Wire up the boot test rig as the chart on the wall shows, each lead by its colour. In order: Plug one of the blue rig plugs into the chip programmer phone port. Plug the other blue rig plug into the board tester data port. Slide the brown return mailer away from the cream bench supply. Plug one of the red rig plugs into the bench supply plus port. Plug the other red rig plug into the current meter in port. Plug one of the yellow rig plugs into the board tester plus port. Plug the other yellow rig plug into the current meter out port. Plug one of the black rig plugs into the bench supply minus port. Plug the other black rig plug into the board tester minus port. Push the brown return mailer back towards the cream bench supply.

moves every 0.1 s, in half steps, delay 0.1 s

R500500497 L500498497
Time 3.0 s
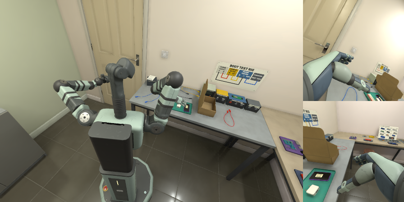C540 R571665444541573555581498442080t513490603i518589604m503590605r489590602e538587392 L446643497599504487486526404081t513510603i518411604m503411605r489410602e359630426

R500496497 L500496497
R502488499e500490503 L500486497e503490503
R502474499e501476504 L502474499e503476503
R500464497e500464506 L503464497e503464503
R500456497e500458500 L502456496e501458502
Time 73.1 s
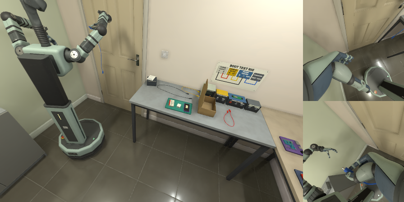C540 R355576612414516452475570567003t513527604i513547605m506538554r491536548e401565547 L240627617541567438475443421081t513510603i518411604m503411605r489410602e214558556

hold
R499496496
hold
hold
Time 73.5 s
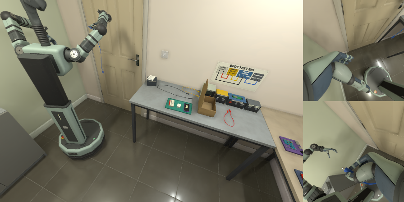C540 R355575612414516452475570567003t513527604i513547605m506538554r491536548e401565547 L240627617541567438475443422081t513510603i518411604m503411605r489410602e214558556

hold
hold
hold
hold
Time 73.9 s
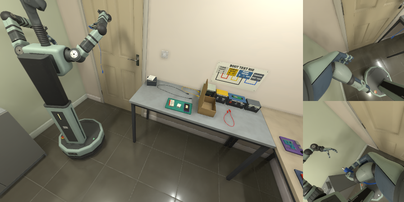C540 R355575612414516452475570567003t513527604i513547605m506538554r491536548e401565547 L240627617541567438476443422081t513510603i518411604m503411605r489410602e214558556

hold
hold
hold
hold
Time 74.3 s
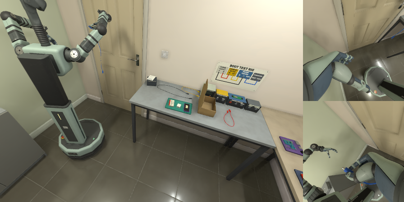C540 R355575612414516452475570567003t513527604i513547605m506538554r491536548e401565547 L240627617541567438476443422081t513510603i518411604m503411605r489410602e214558556

hold
hold
B499499499
B498495498
B496490496
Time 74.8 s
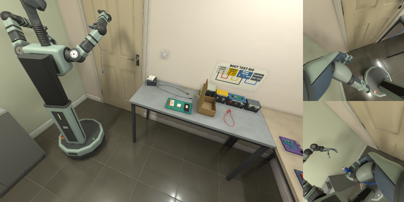C540 R356575612414516452476570567003t513527604i513547605m506538554r491536548e402565546 L240627617541567438475443422081t513510603i518411604m503411605r489410602e214558556

B494485494
B492481492
B490476491
B487471489
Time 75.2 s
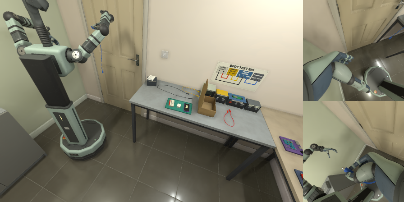C540 R366575607413516454477570567003t513527604i513547605m506538554r491536548e410565541 L251627615539567437474443422081t513510603i518411604m503411605r489410602e223557554

B485467487
B484464485
B483460483
Rt502509498i501493498 B480455482
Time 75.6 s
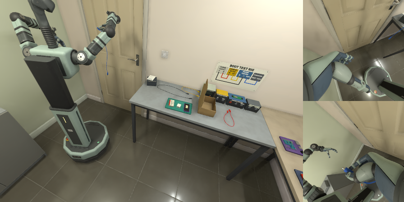C540 R385575597411516457480570568003t513527604i513547605m506538554r491536548e427565529 L270627610537567436470443423081t513510603i518411604m503411605r489410602e241557550

B479452481
B477449479
B476446477
B474442476
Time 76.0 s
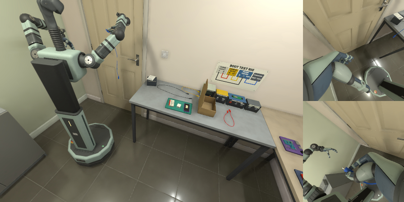C540 R412575581409516463484570569002t513528604i513548606m506538554r491536548e449565511 L298627601533567434466443425081t513510603i518411604m503411605r489410602e265557543

B473440476
B472438475
B471436474
B470434473
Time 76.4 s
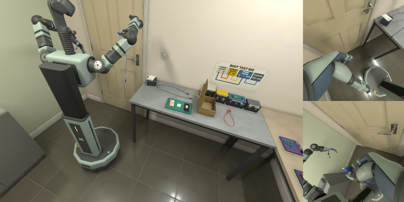C540 R444575560406516470489570570002t513528604i513548606m506538554r491536548e475565487 L332627588528567431460443428081t513510603i518411604m503411605r489410602e294557533

B470433472
B469432472
B468429471
B468430472
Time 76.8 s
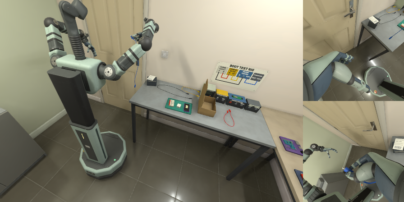C540 R476575534404516477495570571002t513528604i513548606m506538554r491536548e502565458 L367627571522567429455443432081t513510603i518411604m503411605r489410602e325557519

B468430471
B468429471
B469430471
L499498496 B469431472
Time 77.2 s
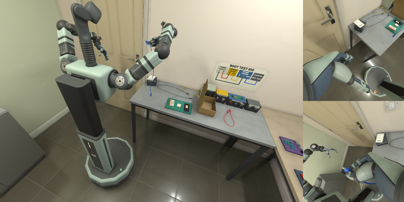C540 R508575504402516486501570571002t513528604i513548606m506538554r491536548e527565427 L402626550516567428449443436081t513510603i518411604m503411605r489410602e355557502

B469432472
B470434473
B471436474
B472437475
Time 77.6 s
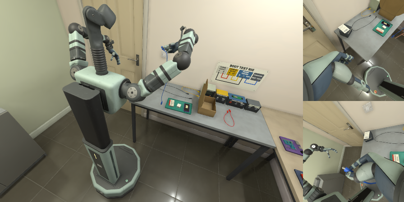C540 R535575473401516494507570571002t513528604i513548606m506538554r491536548e548565395 L434626528510567427444443440081t513510603i518411604m503411605r489410602e383557484

B473439475
B474442476
B475445477
B477447479
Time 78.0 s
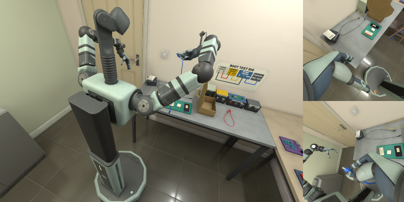C540 R557575445401516500512570570002t513528604i513548606m506538554r491536548e564565366 L460626506505567426440443444081t513510603i518411604m503411605r489410602e406557466

B478451480
B480455482
B482459483
B484463485
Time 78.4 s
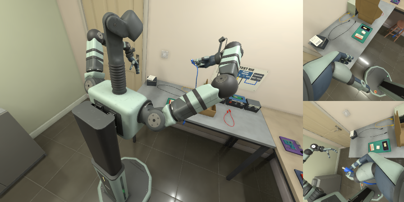C540 R573575421401516506515570570002t513528604i513548606m506538554r491536548e576565342 L479626488501568426437443447081t513510603i518411604m503411605r489410602e423557451

B485467487
B487471488
B490475490
Rt501507498i501491497 B492480492
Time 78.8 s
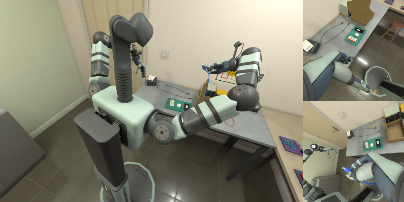C540 R582575405402516509518570569002t513528604i513548606m506538554r491536548e582565327 L491626476498567426435443450081t513510603i518411604m503411605r489410602e434558441

B493485494
B495489495
hold
hold
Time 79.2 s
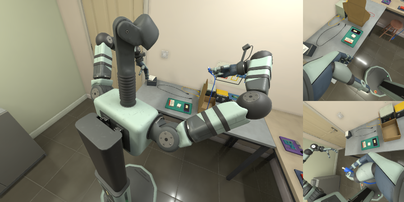C540 R586575399402516511519570569002t513528604i513548606m506538554r491536548e585565321 L495626471497567426434443450081t513510603i518411604m503411605r489410602e438558437

hold
hold
hold
hold
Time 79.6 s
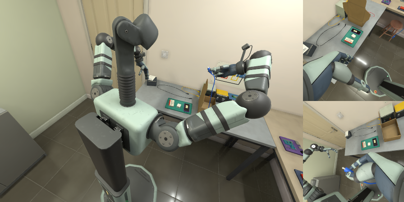C540 R585575400402516511519570568002t513528604i513548606m506538554r491536548e585565321 L495627472497567426434443451081t513510603i518411604m503411605r489410602e438558437

hold
hold
hold
hold
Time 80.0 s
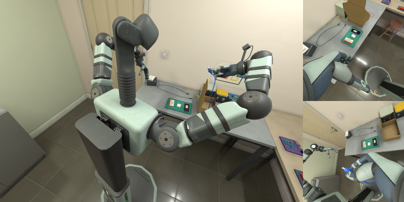C540 R586575400402516511519570569002t513528604i513548606m506538554r491536548e585565321 L495626471497567426434443450081t513510603i518411604m503411605r489410602e438557437

hold
hold
B501499500
B506496500
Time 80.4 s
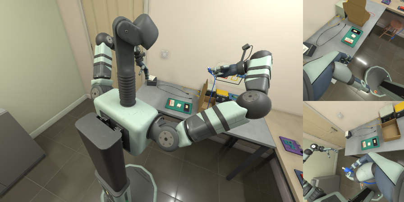C540 R586575400402516511519570569002t513528604i513548606m506538554r491536548e585565321 L495627471497567426434443450081t513510603i518411604m503411605r489410602e438557437

B512492500
B519488500
B525484500
B531479500
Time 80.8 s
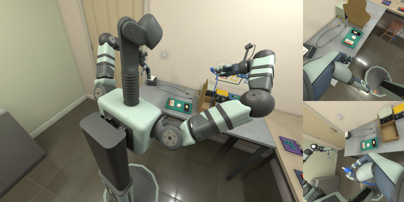C540 R593575403402516511519570569002t513528604i513548606m506538554r491536548e593565324 L502627474497567426434443450081t513510603i518411604m503411605r489410602e446558440

B536475500
B541473500
B545470500
B548468500
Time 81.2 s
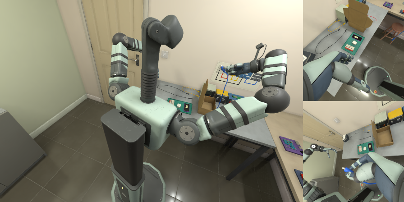C540 R612575409402516511519570569002t513528604i513548606m506538554r491536548e612565330 L522626481497567426434443450081t513510603i518411604m503411605r489410602e465558446

B551465500
B554464500
B556463500
B557462500
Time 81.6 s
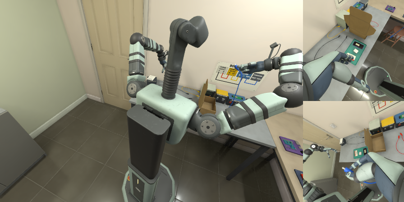C540 R638575418402516511519570569002t513528604i513548606m506538554r491536548e637565339 L547627489497567426434443450081t513510603i518411604m503411605r489410602e490558455

B556462500
B555463500
B553465500
B552466500
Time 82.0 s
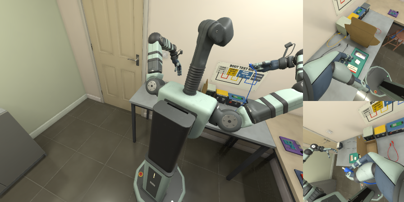C540 R665575427402516511519570569002t513528604i513548606m506538554r491536548e664565348 L574627498497567426434443450081t513510603i518411604m503411605r489410602e517557464

B549467500
B544470500
B540473500
B535476500
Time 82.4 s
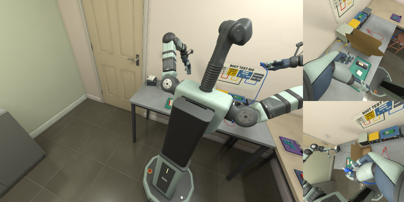C540 R687575435402516511519570568002t513528604i513548606m506538554r491536548e686565355 L596627506497567426435443451081t513510603i518411604m503411605r489410602e538557471

B530480500
B524484500
B518488500
B512492500
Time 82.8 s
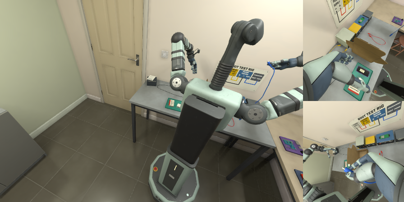C540 R699575439402516511519570569002t513528604i513548606m506538554r491536548e698565359 L608627510497567426434443450081t513510603i518411604m503411605r489410602e551557475

B506496500
hold
B501499500
hold
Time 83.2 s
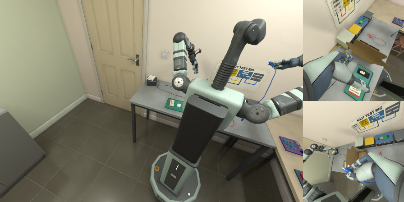C540 R700575439402516511519570569002t513528604i513548606m506538554r491536548e700565360 L610626511497567426434443450081t513510603i518411604m503411605r489410602e552557476

B503498500
B504498500
B505497500
B506496500
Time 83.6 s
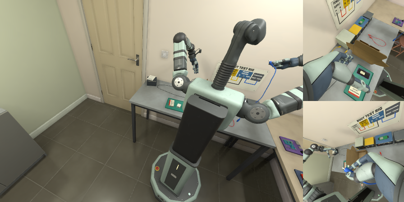C540 R702575440402516511519570568002t513528604i513548606m506538554r491536548e701565361 L611627512497567426434443451081t513510603i518411604m503411605r489410602e554558477

B507495500
B507495500
B507495500
B507495500
